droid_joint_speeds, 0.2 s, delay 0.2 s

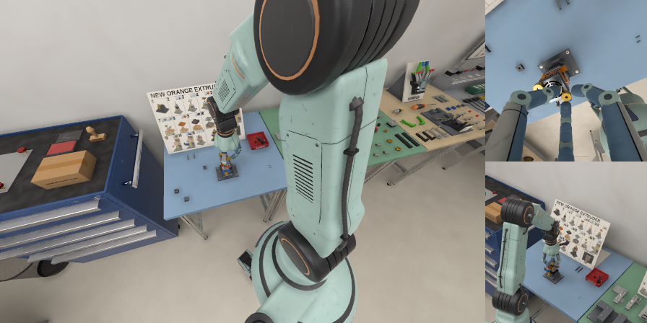R joints 7 10 123 1 39 164, 375 -45 136, 1 0 -100, -99 -15 -1, 22, tips 0 -19 146, 17 8 146, -17 9 146. Torso joints 287. Base. Camera 28 164 678, 45 -36 -82, -63 -77 0

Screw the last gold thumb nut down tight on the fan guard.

[0.00, 0.00, 0.00, -0.01, 0.01, -1.29, 0.84, 0.000, 0.000, 0.000, 0.000, 0.000, 0.000, 0.000, 0.000, 0.000, 0.000, 0.000, 0.000, 0.00]
